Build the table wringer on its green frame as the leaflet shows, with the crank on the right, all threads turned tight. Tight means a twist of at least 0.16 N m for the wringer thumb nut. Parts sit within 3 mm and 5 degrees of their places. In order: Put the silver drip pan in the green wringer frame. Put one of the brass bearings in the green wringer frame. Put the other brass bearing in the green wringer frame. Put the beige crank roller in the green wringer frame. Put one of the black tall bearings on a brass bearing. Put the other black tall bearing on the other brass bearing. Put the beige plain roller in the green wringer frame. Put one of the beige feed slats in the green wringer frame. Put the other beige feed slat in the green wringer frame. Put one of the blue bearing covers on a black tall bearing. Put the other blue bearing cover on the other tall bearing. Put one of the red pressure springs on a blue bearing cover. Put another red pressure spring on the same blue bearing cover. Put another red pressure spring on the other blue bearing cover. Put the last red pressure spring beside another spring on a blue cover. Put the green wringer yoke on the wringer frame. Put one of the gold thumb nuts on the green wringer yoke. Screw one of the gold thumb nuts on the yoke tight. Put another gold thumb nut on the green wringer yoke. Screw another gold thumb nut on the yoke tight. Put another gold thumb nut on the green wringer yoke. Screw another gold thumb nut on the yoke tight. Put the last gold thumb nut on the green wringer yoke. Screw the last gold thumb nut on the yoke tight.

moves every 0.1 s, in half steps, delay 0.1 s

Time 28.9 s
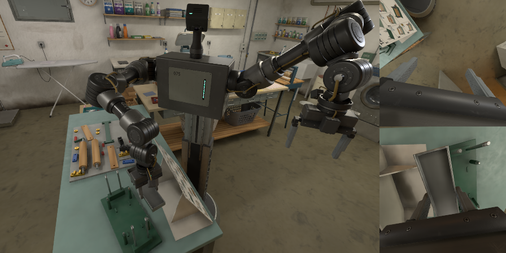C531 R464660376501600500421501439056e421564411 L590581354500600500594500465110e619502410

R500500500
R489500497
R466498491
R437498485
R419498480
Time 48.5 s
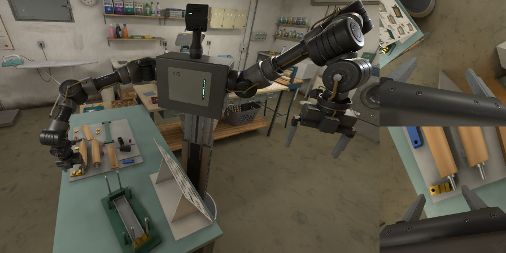C531 R346696443491595530596500530083e362590465 L589581355500600500594500465110e619502410

hold
hold
hold
R498522501
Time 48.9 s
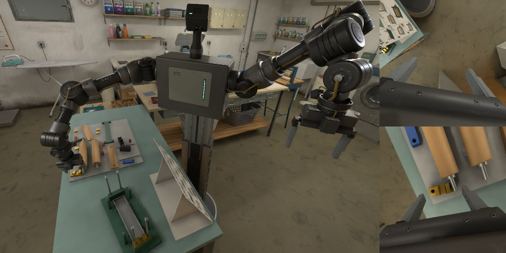C531 R346699443491595530596500529083e362591465 L590581354500600500594500465110e619502410

R498544499500498500500
R500552500
R501542498
R502524499
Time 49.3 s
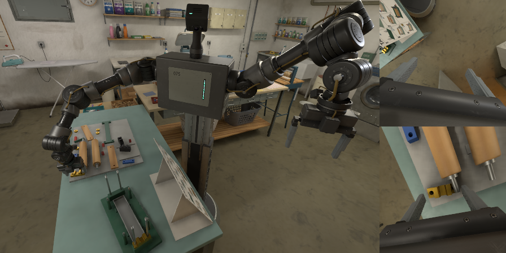C531 R345704443491595530595500530083e365596463 L590581355500600500594500465110e619502410

hold
hold
R501500502500500500475
hold
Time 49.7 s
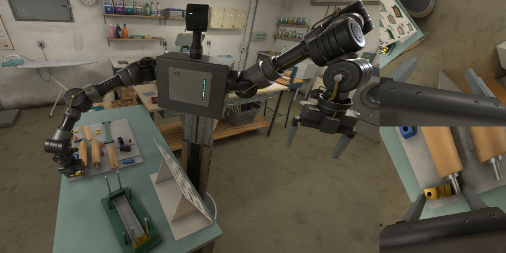C531 R346708443491595529595500530083e366598462 L590581354500600500594500465110e619502410

hold
hold
hold
hold
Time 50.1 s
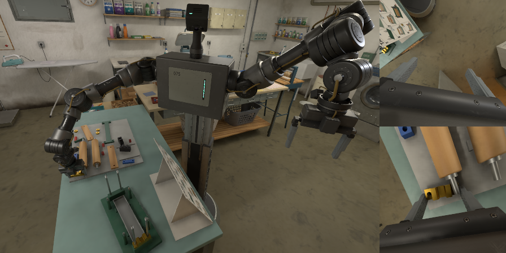C531 R346708443491595529595500530072e366598462 L590581354500600500594500465110e619502410

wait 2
R496472499
R499440498
R510410493500498500500
R531398486500496500500
